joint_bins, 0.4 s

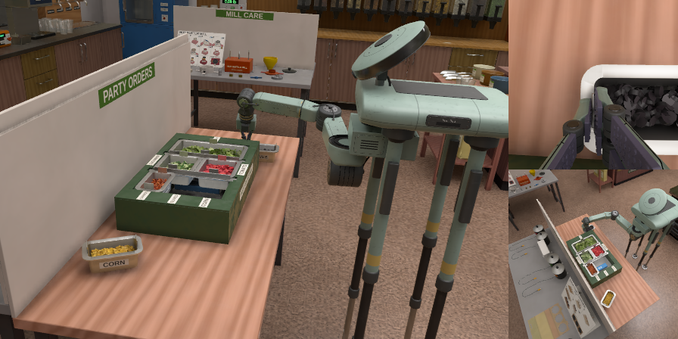R joints 85 102 -89 77 -99 90 80, 647 -514 80, 2 -35 -94, -100 -4 0, 2. Torso joints 568. Base. Camera 339 1488 829, 12 -91 -40, -99 -15 5

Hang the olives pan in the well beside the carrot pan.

127 132 131 126 131 131 126 0 128 128 128 128
